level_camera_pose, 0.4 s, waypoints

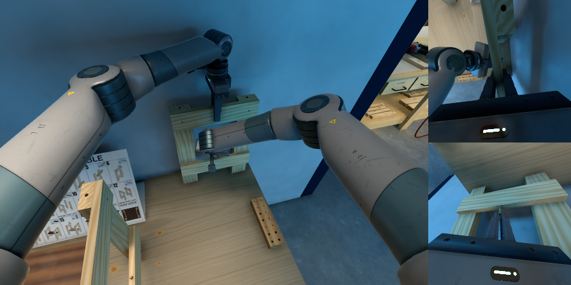R 7 713 614, 8 84 53, -99 0 15, 6. L 7 498 612, -1 100 0, -26 0 97, 19. Base. Head 0 46. Camera 913, 0 72 69, 100 0 0
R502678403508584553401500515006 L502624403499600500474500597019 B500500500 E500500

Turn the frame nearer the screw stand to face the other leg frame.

R502681403508584553401500515016 L502624403500600500474500597000 E500501
